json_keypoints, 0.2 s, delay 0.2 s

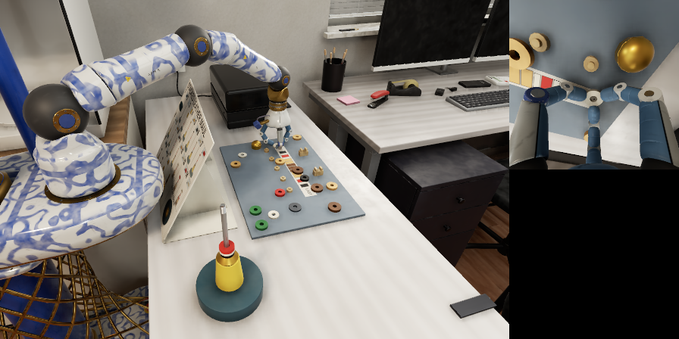R 622 272 11, 1 0 -100, 13 99 0, 23, tips 0 -20 132, 17 9 132, -17 9 132. Base. Camera 284 -670 607, 21 79 -57, 96 -27 -1
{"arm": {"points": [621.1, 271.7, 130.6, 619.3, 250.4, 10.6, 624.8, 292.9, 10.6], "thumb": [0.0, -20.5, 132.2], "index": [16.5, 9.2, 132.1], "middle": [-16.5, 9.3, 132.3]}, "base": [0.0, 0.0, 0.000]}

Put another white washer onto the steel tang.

{"arm": {"points": [609.1, 249.9, 185.0, 608.2, 236.0, 65.0, 612.3, 263.8, 65.0], "thumb": [0.0, -18.3, 130.8], "index": [13.7, 8.1, 130.4], "middle": [-12.6, 7.2, 130.3]}, "base": [0.1, 0.1, 0.000]}
